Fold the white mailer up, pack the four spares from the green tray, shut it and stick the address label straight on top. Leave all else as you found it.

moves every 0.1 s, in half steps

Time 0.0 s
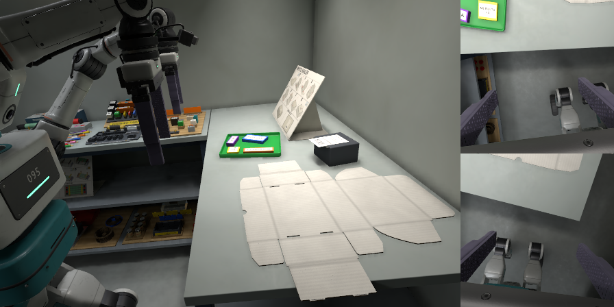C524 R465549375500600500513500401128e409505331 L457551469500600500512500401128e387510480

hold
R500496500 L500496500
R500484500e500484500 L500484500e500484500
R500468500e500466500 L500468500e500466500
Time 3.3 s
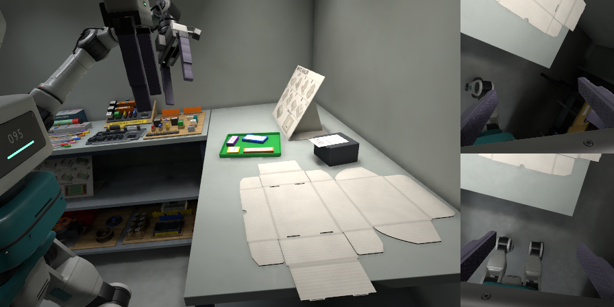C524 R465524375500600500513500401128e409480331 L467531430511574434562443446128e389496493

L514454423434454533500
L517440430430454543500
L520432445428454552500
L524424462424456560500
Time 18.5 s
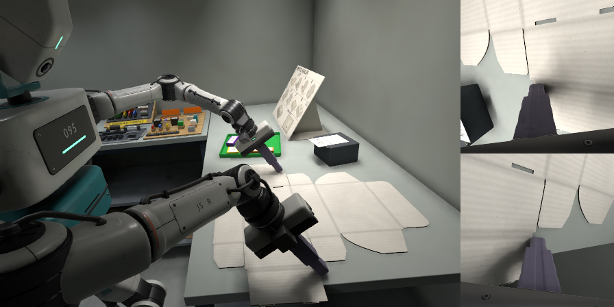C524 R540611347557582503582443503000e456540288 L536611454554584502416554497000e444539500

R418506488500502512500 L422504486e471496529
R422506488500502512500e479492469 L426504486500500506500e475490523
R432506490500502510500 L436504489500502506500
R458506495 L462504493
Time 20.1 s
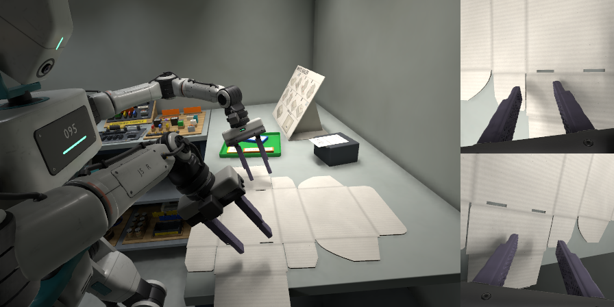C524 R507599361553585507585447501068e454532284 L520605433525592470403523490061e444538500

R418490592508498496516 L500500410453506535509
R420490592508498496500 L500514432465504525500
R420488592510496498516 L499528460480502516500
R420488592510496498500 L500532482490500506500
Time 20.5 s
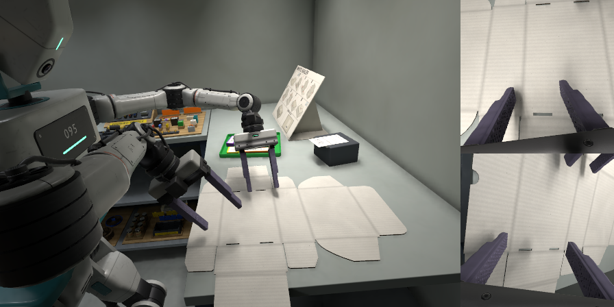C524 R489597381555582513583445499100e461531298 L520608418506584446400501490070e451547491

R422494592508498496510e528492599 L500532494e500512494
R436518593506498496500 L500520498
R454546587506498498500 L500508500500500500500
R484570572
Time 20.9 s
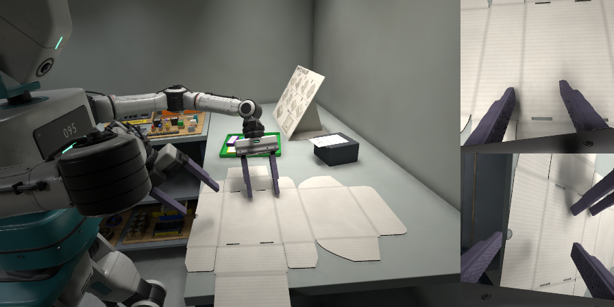C524 R475601401557580518582442497110e466533321 L520611417506583444401500490070e451549491

R513576552
R537552529
R548522507
R534506499
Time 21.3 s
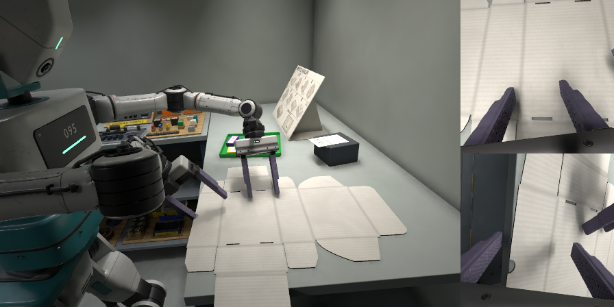C524 R481612409557580519582443497111e467541327 L520611417506583444401500490070e451549491

R518502496
hold
hold
R488498494500500494500e500490506 L500492500
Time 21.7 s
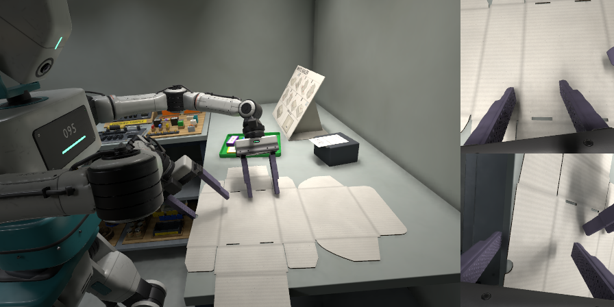C524 R481612409555582519583445497112e467541326 L520611417506583444401500490070e451549490

R464490487e500486508 L500478502502500500497
R461458471 L502464506504500498500
R481428450498500498487 L504462516508500494483
R516428428496500502500 L513474534516500488500
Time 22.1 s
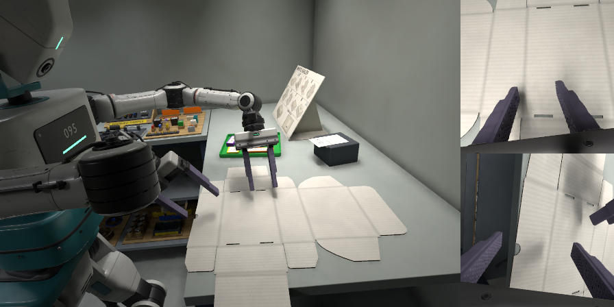C524 R475603402557580519582443497110e467535322 L521605418507584447401502490053e451545491

R546446417496502506468 L521490554526500485486
R570474414494504508500 L525496563530500481500
R582500414492506508460 L525498565530500479486e492470512
R588510414492506508464 L524500567530500481500e492470510
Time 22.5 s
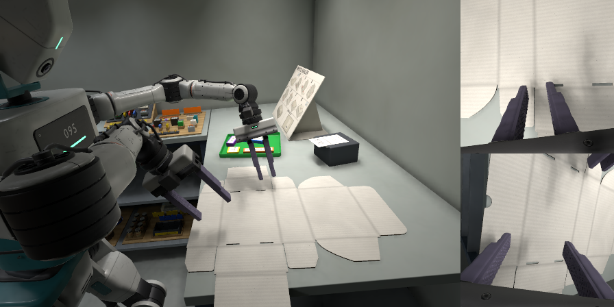C524 R489597384553584514585447498072e462531301 L526603431520592466402518492025e449539494

R588512414492506510466 L524498567532500481486
R588512414492506510500 L525496565532502479500
R588512414492504508481 L523498563531502479489
R588512416490504508500 L521504558528500483500
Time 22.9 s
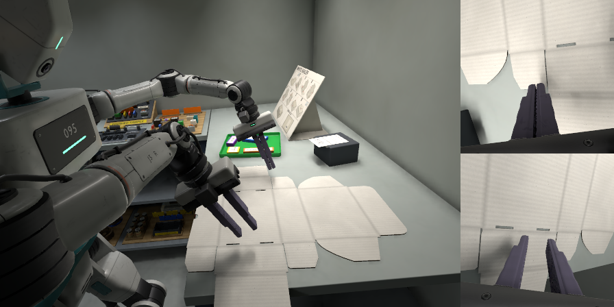C524 R508599365547588507588453497020e456532288 L531603446534593488406534499000e446535497

R588512416490506508480e492498488 L519512548524500487500
R586514420492506508500 L511524528514500490500
R576516428494504506500 L504530510
R547532453496502504500 L500530502
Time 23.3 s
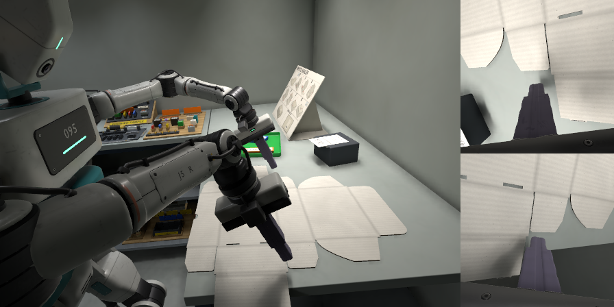C524 R527603347541591500591459497000e455534287 L533607453541591498409541504000e446536498

R521546478 L500526500
R506546496 L500522500e504502496
R502536500 L500520500
R498520502
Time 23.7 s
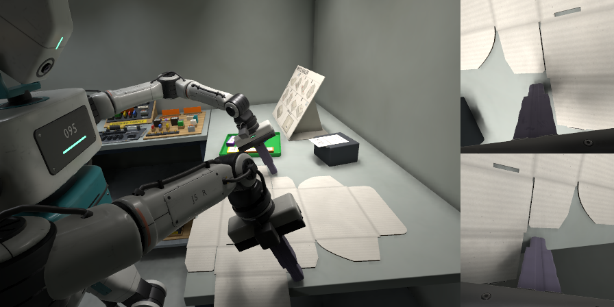C524 R529612345540591499591460497000e456538287 L534612453541591498409541503000e446537497

L496504500
R492504502 L486502498500498500500
R486504502500498500500 L474502497500496500500
R480504500500496502500 L466502497500496502500
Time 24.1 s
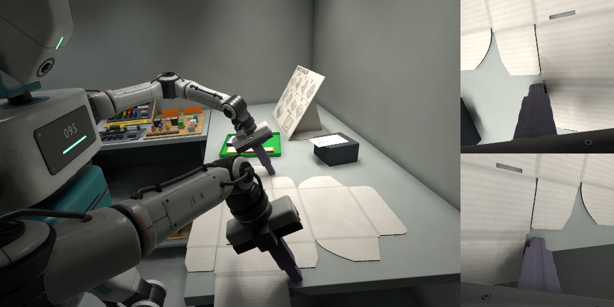C524 R528612345542591499591458497000e456538286 L531612452541591499409541502000e445537499

R478504499500496502500 L466502497500496502500
R480504500500496502500 L468502497500496500500
R480504500500496502500 L466502497500496502500
R480504500500496502500 L466502497500496502500
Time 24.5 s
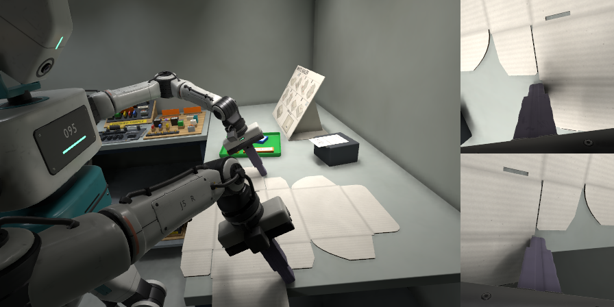C524 R525612345541591501591459500000e454538284 L523612452541591500409541499000e442536502

R482504500500496502500 L470502495500496502500
R488504500 L482502498
hold
L498502500
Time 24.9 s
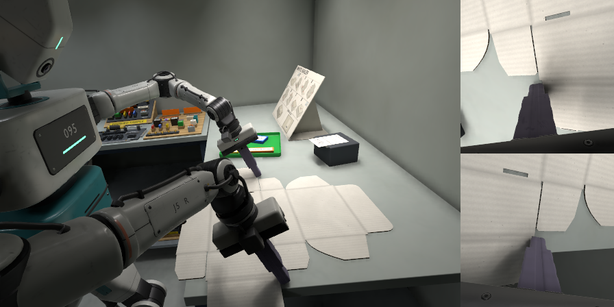C524 R523612345541591501591459502000e453538282 L519612451541591501409541498000e440536503

hold
R496498500500500502515 L500498500
R498474498 L502478500
R496446502500500500534e496472498 L504456494496500502521
R469444527504498496500e492470494 L495460460480500512500
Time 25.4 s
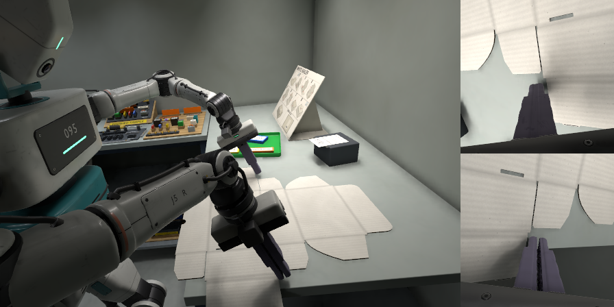C524 R522607345541591501591459502014e453535282 L520608451540592500408540497000e440535503

R437462557506496494537e494480496 L484480424462498521540e510498490
R420476572506496492500e500488504 L478494401451498527540e516512488
R412484580508496492516e508492512 L476498395449500529540e518528486
R408488582510494492500e513494522 L476500395449500529531e518536484
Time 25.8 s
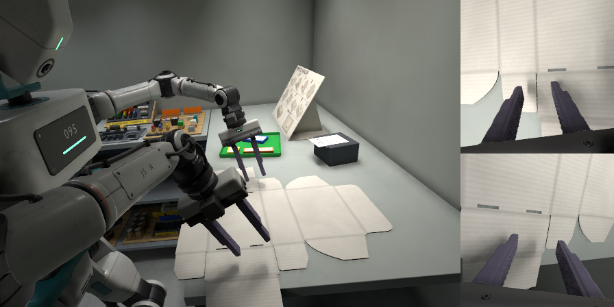C524 R505600359546588507589454502067e453532283 L515605431522593469403519486052e443537501

R408488582510494492516e519490532 L478502401451498525518e516538486
R408488582508494492500e527492545 L484514430466498517500
R408488582508494492516 L491528462480500510500
R408488582508496492500 L496532482
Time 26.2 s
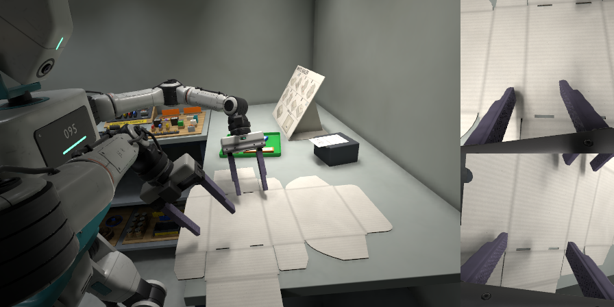C524 R485597377552584515585447503100e458530293 L512608415510584446401501483070e446545498

R410492584510496492510 L498532494
R424518584508496494500 L500520500500500500500
R444546583506496496500
R476570571e518538592
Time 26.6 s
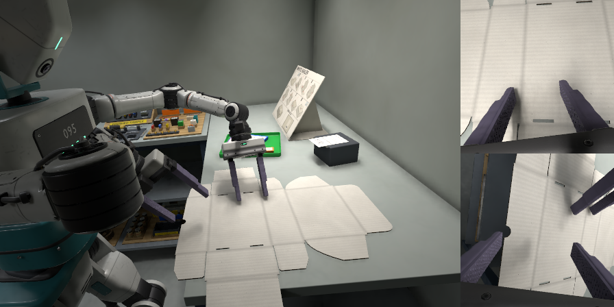C524 R468601396556580522582442502110e466534316 L512611415510583444401500483070e446547497

R507576556e509540562
R533554533
R548524511
R538506499
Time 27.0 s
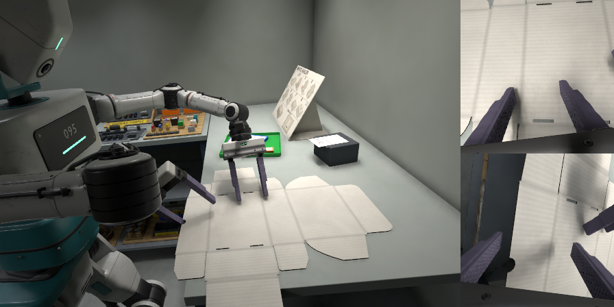C524 R473612404556580522582442502110e467540323 L512611415510583444401500483070e446547497

hold
hold
hold
R502494500 L500512502
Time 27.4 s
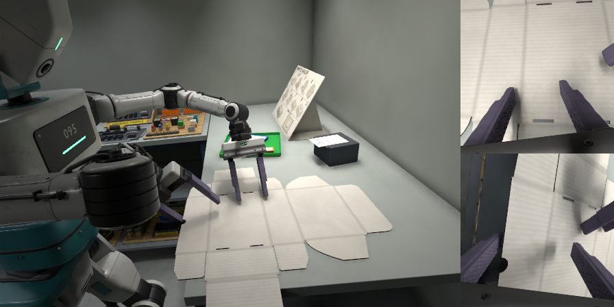C524 R475612404556580522582443502110e467540322 L512611415510583444401500483070e446547497

R502486502
R500480502 L500514502
R500476502
R504468500
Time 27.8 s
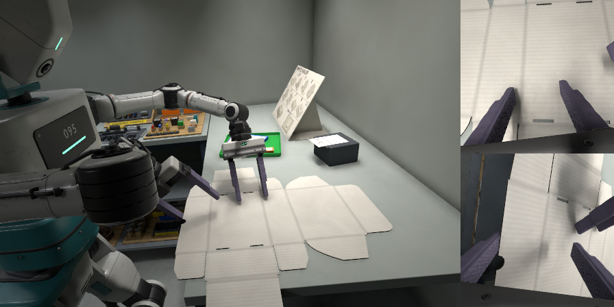C524 R475608404555580522582443502110e467538322 L512611415510582444401500483070e446547497

R510458500
R520450500
R530446503500500500496
R544450503502500502500
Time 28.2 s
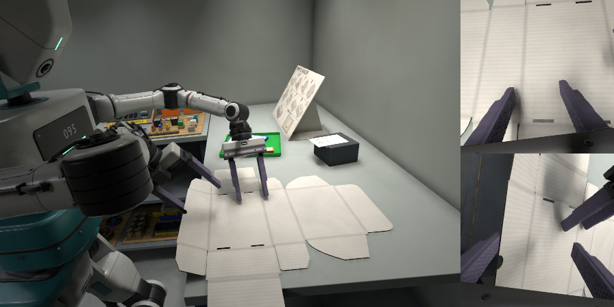C524 R478598404555581522582443503111e466532319 L512611414510582444401500483070e446547497

R552460503502502508486
R556476501502502516500
R556494503499500524477
R556508503499500528500
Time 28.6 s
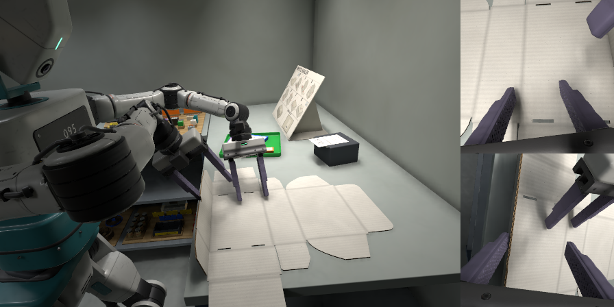C524 R488593404544587522589455503089e465531315 L512611414510582444401500483070e446547497

R554516503501502526491
R548526501501502524500e504518508
R540528503501500522494
R530532501500500518500
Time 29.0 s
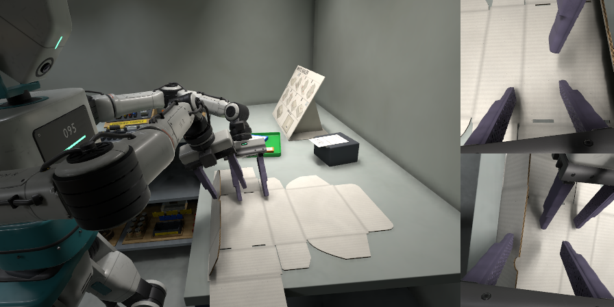C524 R497597405525594522596474503075e466534316 L512611414510582444402500483070e446547497

R524530501500500514500
R516524500500500510500
R506518500500502506493 L496508504
R480502502504500500500 L496486512502498504500
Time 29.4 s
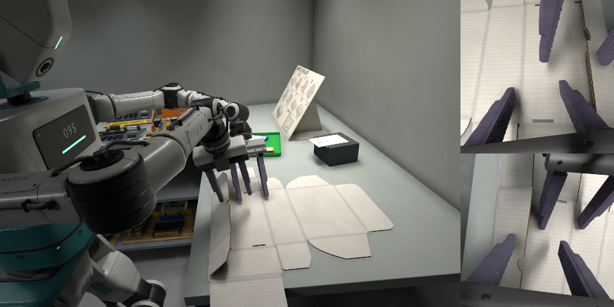C524 R500601405516596521599483503068e467538319 L512611414510582444401500483070e446547497

R458488503508500496471 L499460522498494508510
R436494505514500510500 L509444530490482518500
R428508506517498524468 L515454536481468532517
R434518504517498526500e495530466 L521468534477462539500
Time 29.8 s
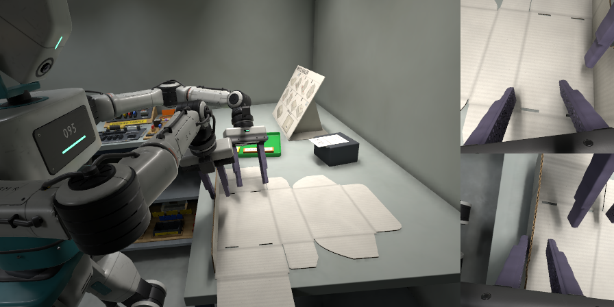C524 R487600406508595531600491502019e466541312 L513602421506579439406484470070e444545499

R448518503516498520500e493526468 L521476534477462541525e502502498
R468512501 L521476532479462540500
R488504502504500504485 L521476532479462538508
L521480532477462539500
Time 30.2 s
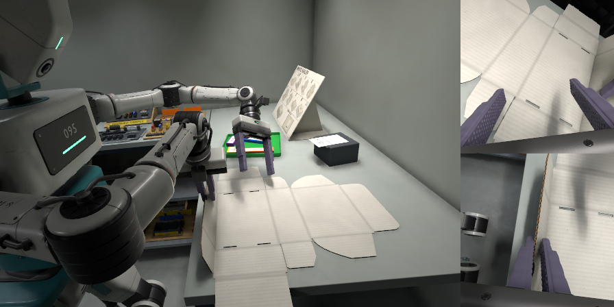C524 R480601406500592538600499502002e465544307 L518596428503569428428451451103e444546499

R498508498 L523478535477462539508
L523478533477464539500
L525476533477462537508
L525476533479462538500
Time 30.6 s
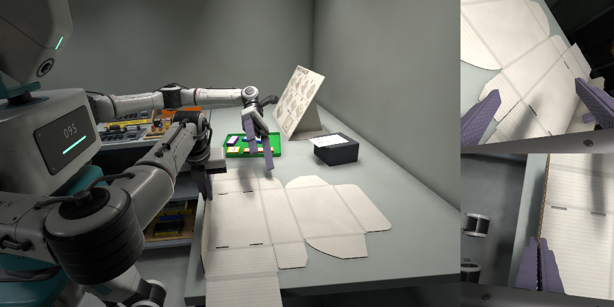C524 R480601406500592538600500502002e465544307 L523591435507556418463425446119e444549499

L525478535479462540508e498518502
L525484535477462539500e492528504
L525496535479464536500e492530504
L517518524487476524500
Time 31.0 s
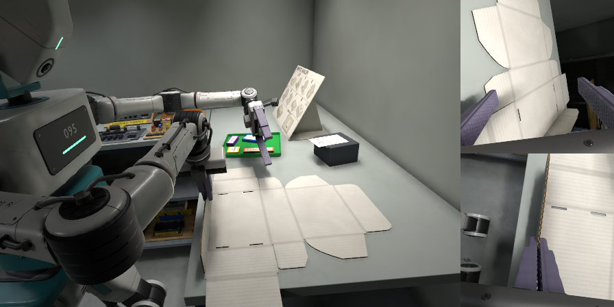C524 R480601406499592538600500502002e465544307 L529587443516546412502411454127e443553500

L508538512494490512500
L504530504
hold
hold
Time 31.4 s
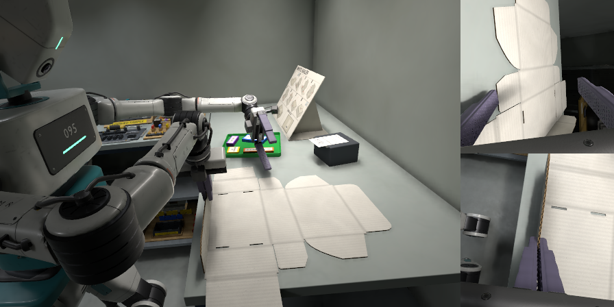C524 R480601406499592538600500502002e465544307 L530593445518544412509410457127e443557499

R498482498498500494500
R496452500498500488500
R494428502498500484500
R492426500500498482500 L500500496
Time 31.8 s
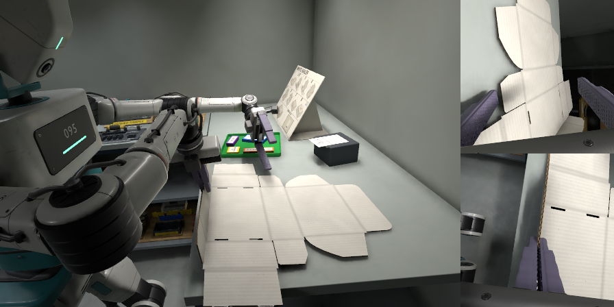C524 R479592406507592538600492502002e464538307 L530593445518544412508410457127e443557499

R494436500500498484500 L505502476498498500500
R496450500500500488500 L507502450494498500500e502522492
R498472500 L511504436492500498500
L514504432492500498500
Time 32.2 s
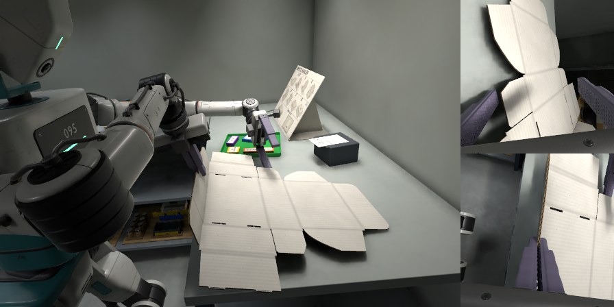C524 R478581406515591538598482502002e464532307 L531593436518541411508409460127e444560497

L514504430492500498500
R500506500 L512504430492500498500
R498526502500500496500 L509504438494500500500
R496550502500498492500e500516492 L509502450496500500500
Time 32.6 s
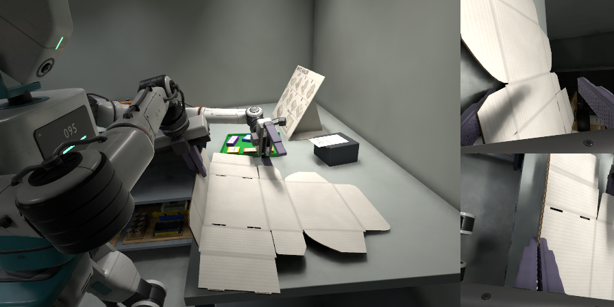C524 R478584406517591538598481502002e464533306 L534594421518536408507407465127e447564491

R494566500500498490500e500522492 L505500470496500498500
R494572500500498490500
R496562500500496494500
R498546500498498498540
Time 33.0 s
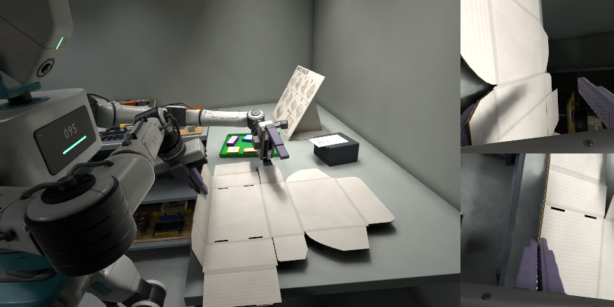C524 R477598406523589539597474502002e464539305 L534594417519534408507406467127e448565490

R498526500498500500540
R496510500498498502540
R498502498498498502540
R500500500498498500540
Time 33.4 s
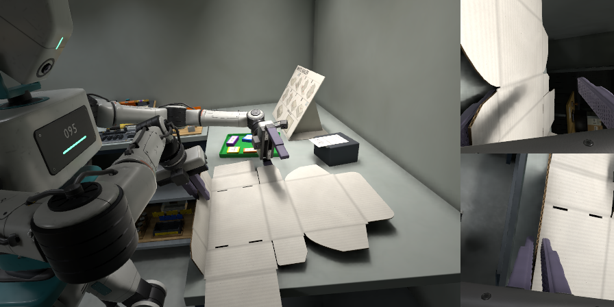C524 R477602406523589538597474502023e464541305 L534594417519534408506406467127e448565490

R500498500500500500540
R500500500500500500527
hold
R500500500
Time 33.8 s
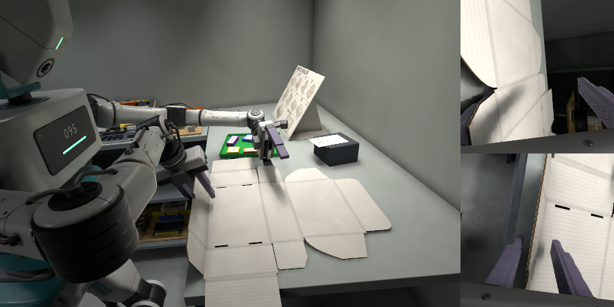C524 R477601406523589538596474503054e464541305 L534594417519534408506406467127e448565490

hold
R502500500500500502527
R512504498500500510500
R524510499500500518532
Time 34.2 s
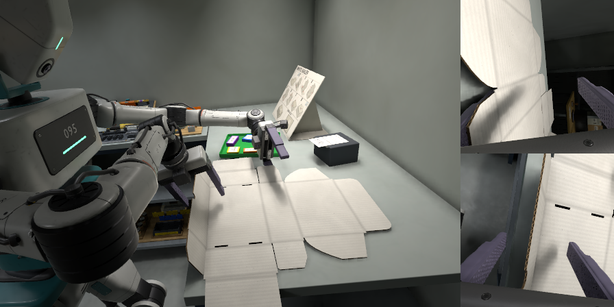C524 R478602406520590538597477503097e464541305 L534594417519534408506406467127e448565490

R532516497499500524500
R536520497499500528511
R536526497499500528500
R532534497499500524500
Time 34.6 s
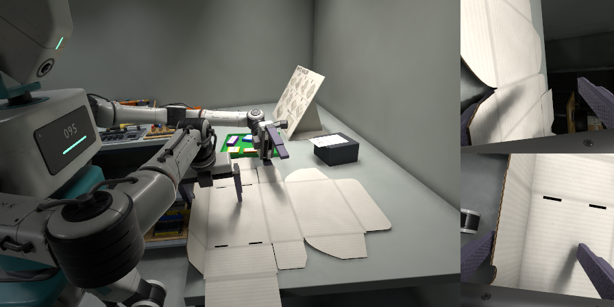C524 R486606405501593538600497503128e465546308 L534594417519534408506406467127e448565490

R520534498500500514500
R508532498 L498500498500500498489
R500524498 L492500498504508484500
L484502498511516470475
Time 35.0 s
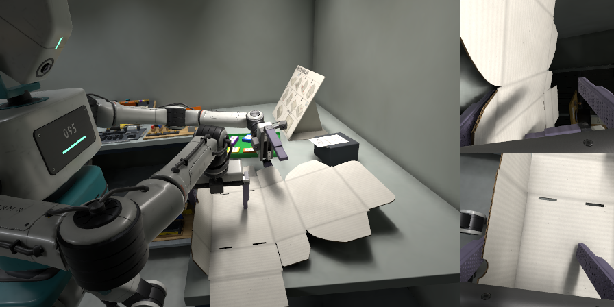C524 R488610405497592538600502503127e465549309 L534596417519535408500406465128e447565490

L480506500515520460500e492496514
L478504499515524454474e492496514
L476506499515526452500e490500514
L476506497513524454500e488504514
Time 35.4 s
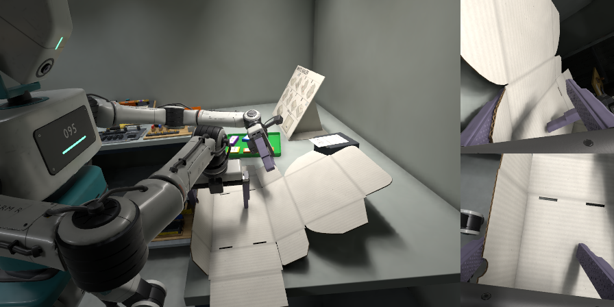C524 R489610405498592538600500503127e465549309 L529598418516539409463417458091e445566493

L484502500507514472500e494502510
L494498500502506492500
hold
hold
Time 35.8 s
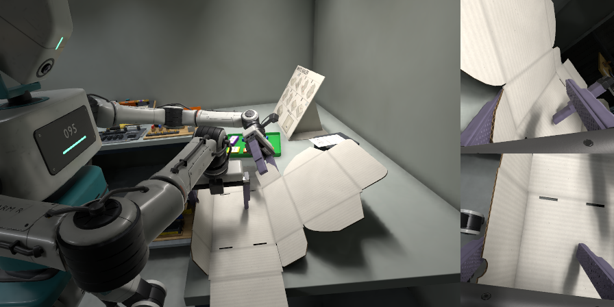C524 R489611405498592538600501503128e465549309 L527598418515540410451424458090e444566494

L488498500505512478487
L476496499507524458474
L470496499505530450500
L470500499505532450461
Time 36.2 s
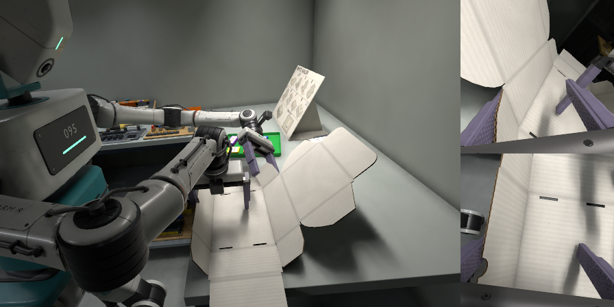C524 R489611405498593538600501502128e465549309 L523598418512540409428440464090e442568496

L472504499503532450500
R494512502 L472506497501532448462
L474506493501532448500e496510500
L480510494501530450487e498506498
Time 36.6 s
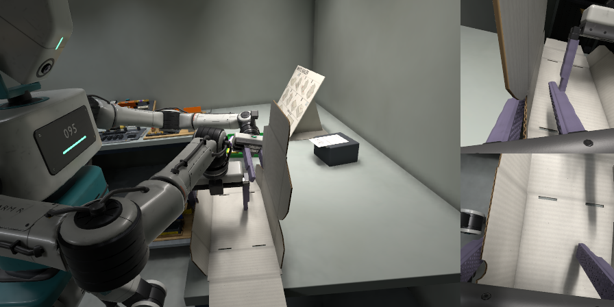C524 R488611405497593537600502502127e465549309 L518599419507539408405474482037e440570496

L484512496501526458500
L488514498501520466485
L500514498500512480500
L510512496500506494500
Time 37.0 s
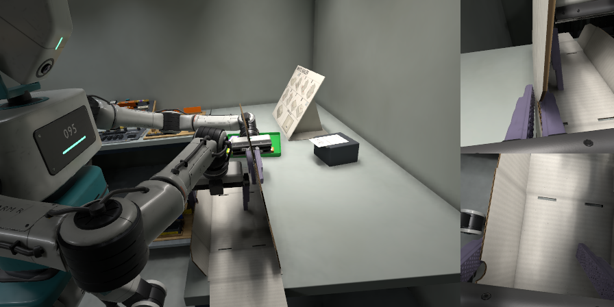C524 R488611405497593538600502503127e465549309 L517600418504537407400500496010e441572495

hold
L500510498500502502490
hold
R500504500
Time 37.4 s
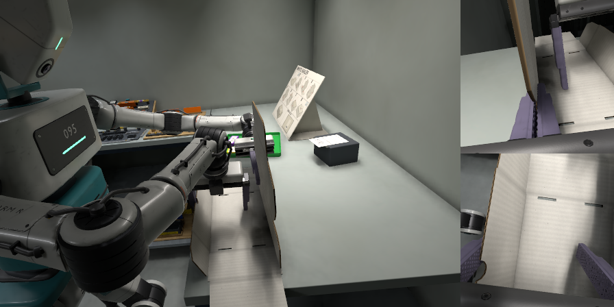C524 R488611405497593538600502503127e465549309 L518600418504537407400501496003e442572493

R498480500e502482502
R498448500
R496420498
R496410490502500500500
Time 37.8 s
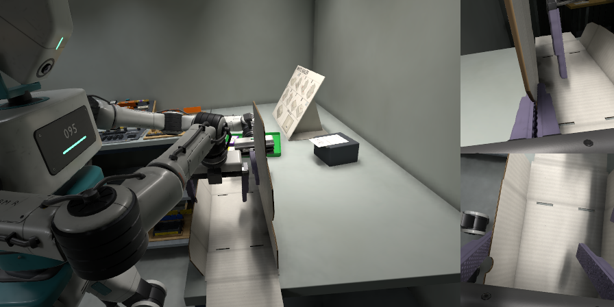C524 R488601405496593538600503503128e465544309 L518600418503537407400500497003e442571493

R505418462506500496500
R514434430510500492500
R518450410512498492500e464492407
R518464402514496492500e454502403
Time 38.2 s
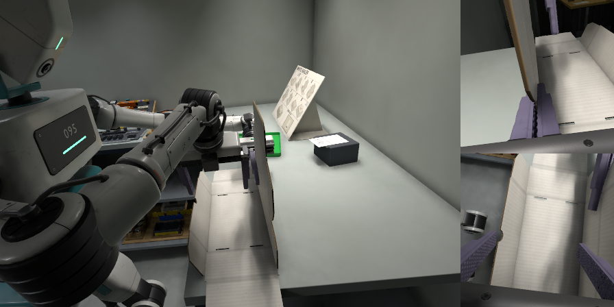C524 R490586392500590544600498503128e460539295 L518600418502537407400500497003e442571493

R512484398516490498500e448520407
R506502396518484504500e446532419
R504510396518480506500e446534431
R502514396518478506500e451528445
